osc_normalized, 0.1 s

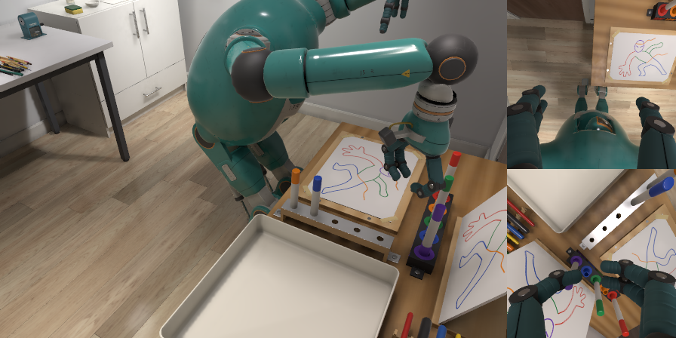R 551 -440 979, -3 1 -100, -78 63 3, 23, tips 0 -21 130, 12 19 131, -12 20 131. L 372 23 1127, 0 0 -100, 0 -100 0, 126, tips 0 75 145, 12 -74 147, -12 -74 147. Base. Camera 594 -1041 1424, -42 68 -60, 86 51 -1

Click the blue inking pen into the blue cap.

[-0.142, -0.016, -0.014, -0.004, -0.002, -0.093, 0.63, 0.000, 0.000, 0.000, 0.000, 0.000, 0.000, 0.000, 0.000, 0.000, 0.000, 0.000, 0.000, 0.000, 0.000, 0.000, -1.00, 0.000, 0.000, 0.000, 0.000, 0.000, 0.000, 0.000, 0.000, 0.000, 0.000, 0.000, 0.000]
